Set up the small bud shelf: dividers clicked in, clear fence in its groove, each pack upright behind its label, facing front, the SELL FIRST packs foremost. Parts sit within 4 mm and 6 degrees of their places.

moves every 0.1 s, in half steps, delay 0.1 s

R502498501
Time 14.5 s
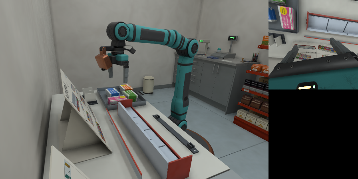C519 R479557451500600500569500428110

B499504500
B496514500
B493529500
B489543501
B487553501
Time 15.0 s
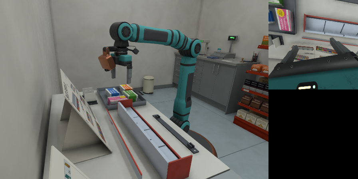C519 R486557447500600500569500428110

B485559501
B485561501
B485560501
B486554501
B489544501
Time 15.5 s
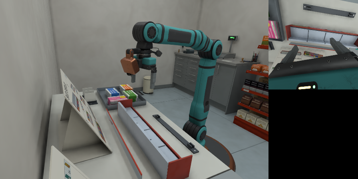C519 R512557430500600500569500428110

B492530500
B496516500
hold
hold
hold
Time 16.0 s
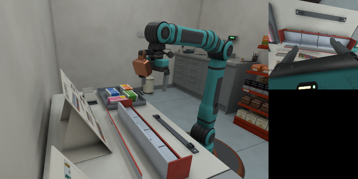C519 R522557424500600500570500428110

hold
R487502513499502502460
R467510527498504503460
R441518548495506504460
R422524563494508506460
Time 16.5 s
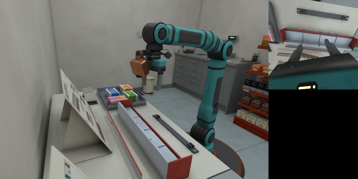C519 R518558427499600499568500427070

R409528574493510508463
R404530578494512510500
R402530581494512510500
R402530581494512510500
R401530578494512510500
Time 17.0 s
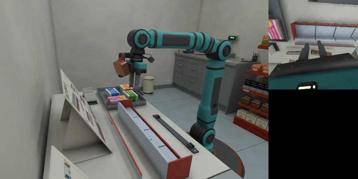C519 R497564443493600494562500422030

R401530578494512510500
R401530578494510510500
R402528581496510511500
R403528579496512511500
R401530578496512511500
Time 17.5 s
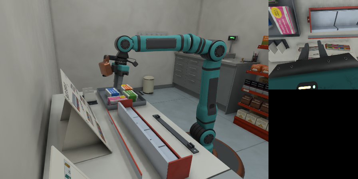C519 R475571461486598490555499417030

R401530578496512511500
R401530578496510511500
R401528578496512511500
R401528578496512511500
R401530578496512511500
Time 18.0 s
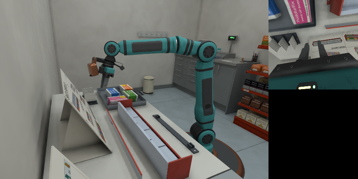C519 R453579479477597487548500412030

R403528579494512513500
R407530577496510511500
R413530571496510511500
R437534551
R465534528499504506500
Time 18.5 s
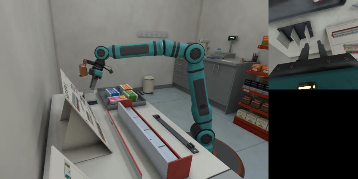C519 R432586496469594486540499408030

R489524510501502503500
hold
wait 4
R503496499
R505494499
hold
